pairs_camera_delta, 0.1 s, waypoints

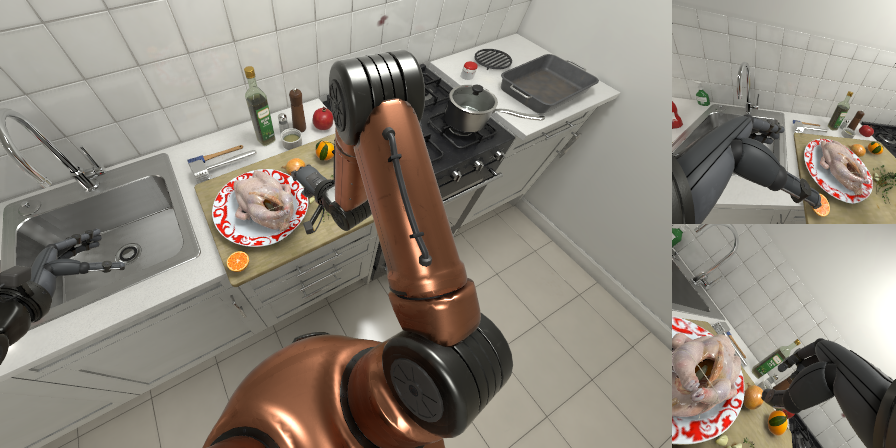R -95 -102 798, -32 5 95, -53 -84 -13, 18, tips 13 18 105, 13 61 105, 5 36 62, -8 34 55. L -402 45 529, 59 -21 78, 74 52 -42, 81, tips 13 10 103, 18 -89 104, 3 -89 105, -11 -90 102. Camera 828, 0 -55 -84

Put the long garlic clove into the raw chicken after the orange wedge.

done
